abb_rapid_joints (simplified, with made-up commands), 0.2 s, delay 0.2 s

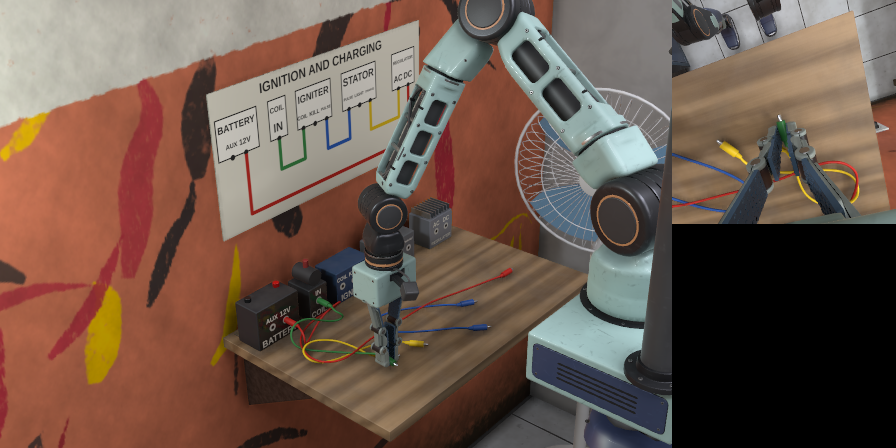R joints 12 48 30 120 -55 27 -116, 422 97 35, 0 0 -100, 5 100 0, 10. Torso joints 412. Base. Camera -481 1093 986, 63 -62 -46, -72 -70 -5
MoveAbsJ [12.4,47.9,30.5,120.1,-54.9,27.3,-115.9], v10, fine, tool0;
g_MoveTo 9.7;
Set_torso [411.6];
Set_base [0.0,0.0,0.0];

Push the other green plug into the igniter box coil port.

MoveAbsJ [14.8,42.8,31.7,119.4,-45.1,30.3,-106.9], v150, fine, tool0;
g_MoveTo 0.0;
Set_base [0.1,0.0,0.0];
